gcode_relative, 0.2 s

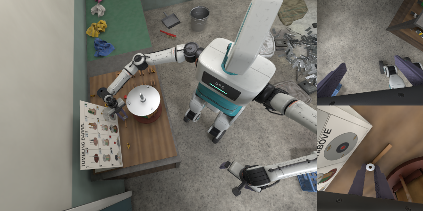R 545 -447 35, 4 27 -96, -99 14 0, 21. L 428 311 240, 0 0 -100, 0 -100 0, 128. Base. Camera 618 91 1163, -25 -32 -91, -65 76 -10

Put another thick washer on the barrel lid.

T1 G91 G1 X-0.1 Y0.0 Z1.9 A0.0 B0.0 C0.0 S0.2
